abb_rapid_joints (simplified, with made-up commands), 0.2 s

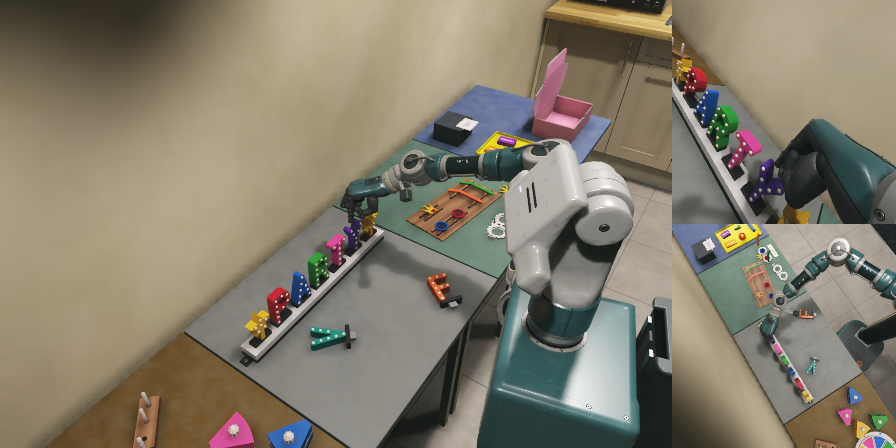R joints 38 88 -58 79 -30 29 115, 528 -511 147, 30 17 -94, 92 22 33, 0, tips 21 44 80, 18 46 124, 6 44 75, -10 40 66, -23 38 60. Torso joints 681. Base. Camera 125 501 1045, 31 -70 -64, -93 -38 -4
MoveAbsJ [37.6,88.3,-58.2,79.0,-29.8,28.7,115.3], v10, fine, tool0;
g_MoveTo 0.0;
Set_thumb [21.1,44.2,80.1];
Set_index [17.7,46.2,124.0];
Set_middle [6.2,43.6,74.6];
Set_ring [-10.2,39.7,66.1];
Set_little [-22.6,38.4,59.6];
Set_torso [680.8];
Set_base [0.0,0.0,0.0];

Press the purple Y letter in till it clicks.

MoveAbsJ [35.9,86.9,-58.6,76.3,-25.3,28.7,110.0], v100, fine, tool0;
Set_thumb [20.9,44.3,80.4];
Set_index [17.5,47.2,124.8];
Set_middle [6.3,43.6,75.0];
Set_ring [-10.2,39.7,66.0];
Set_little [-22.6,38.4,59.5];
Set_base [0.2,-0.1,0.0];
